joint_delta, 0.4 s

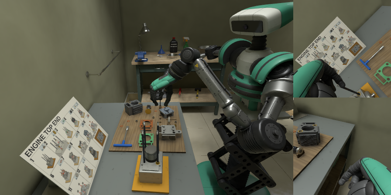R joints 30 83 -46 84 130 -36 -22, 488 -427 69, 0 50 -87, 100 3 1, 11, tips 15 28 124, 16 65 126, 6 44 74, -10 40 66, -21 39 60. L joints 58 49 -23 113 58 -101 25, 507 245 317, -1 1 -100, -98 18 1, 12, tips 15 -28 124, 15 -65 125, 7 -44 74, -9 -40 66, -21 -39 59. Torso joints 277. Base. Camera 528 853 646, 5 -89 -44, -100 -4 -4

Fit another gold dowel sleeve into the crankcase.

R499498501496504498495501t500500500i500500500m500500500r499500500l500500501 L503497497500498498502501t500500500i500500500m500500500r500500500l499499499 B479589498
